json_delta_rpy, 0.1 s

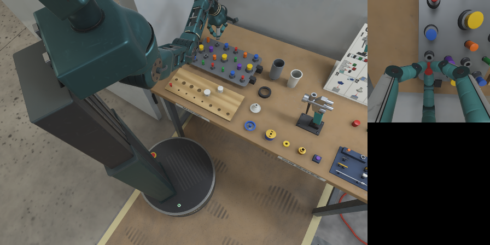R 548 340 85, 0 -1 -100, -100 -2 0, 8, tips 0 -12 152, 10 6 153, -10 6 152. Base. Camera 44 -425 981, 11 43 -90, 86 -49 -13

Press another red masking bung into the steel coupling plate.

{"arm": {"grip": 0.00, "thumb": {"thumb_x": 0.0, "thumb_y": -1.2, "thumb_z": 0.3}, "index": {"index_x": 1.0, "index_y": 0.5, "index_z": 0.5}, "middle": {"middle_x": -1.0, "middle_y": 0.5, "middle_z": 0.5}}}
